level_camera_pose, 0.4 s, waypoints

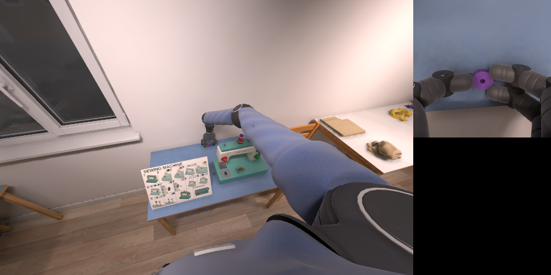R 22 1000 880, 0 100 3, -100 0 -8, 17, tips 0 -22 158, 15 18 160, -15 18 160. Base. Head -20 45. Camera 1744, 0 71 70, 100 0 0
R506750470500600503400500492017t500500500i500500500m500500500 B500500500 E500500

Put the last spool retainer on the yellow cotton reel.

R506746470500600503400500492002t500504498i500496498m500495498
